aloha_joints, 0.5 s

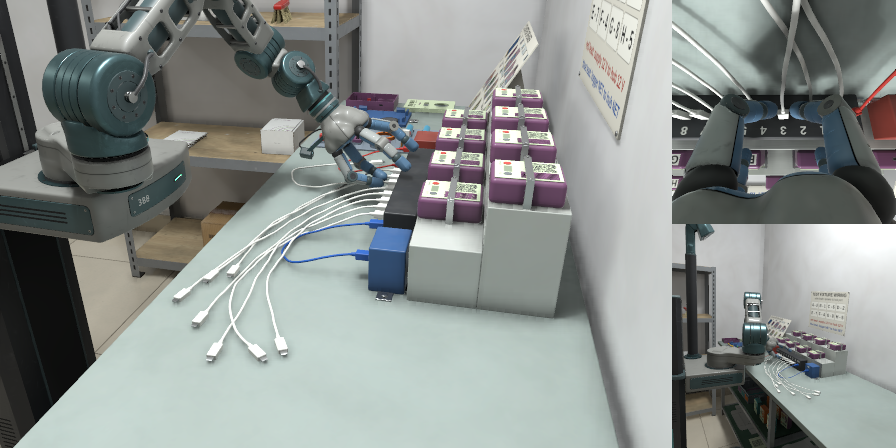R joints 37 -112 47 97 44 15 9, 526 284 859, 70 3 -71, 48 72 50, 89, tips 0 -25 157, 24 0 157, 0 83 158, -87 0 158. Torso joints 576. Base. Camera 743 -795 1276, -26 86 -44, 96 28 -1
[0.637, -1.959, 0.822, 1.698, 0.773, 0.254, 0.155, 0.55, 0.000, -0.025, 0.157, 0.024, 0.000, 0.157, 0.000, 0.083, 0.158, -0.087, 0.000, 0.158, 0.576, 0.000, 0.000, 0.000]

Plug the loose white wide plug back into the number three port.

[0.613, -1.713, 0.683, 1.522, 0.476, 0.665, -0.067, 0.55, 0.000, -0.025, 0.157, 0.024, 0.000, 0.157, 0.000, 0.083, 0.158, -0.087, 0.000, 0.158, 0.575, 0.000, 0.000, 0.000]
